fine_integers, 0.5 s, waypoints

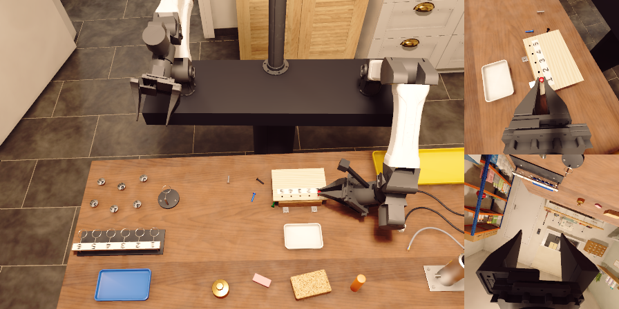R 318 -328 222, 95 -9 -31, 1 97 -26, 75. L 441 126 66, -18 -70 -69, -98 20 6, 9. Camera 937 -18 1008, -54 -10 -83, -6 100 -7
31807,-32762,22150,-1690,18843,-2591,7500,44128,12631,6592,15515,-18457,6060,857

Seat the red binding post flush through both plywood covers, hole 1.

31807,-32760,22149,-1703,18863,-2587,7500,44042,12604,6286,15507,-18359,6000,0
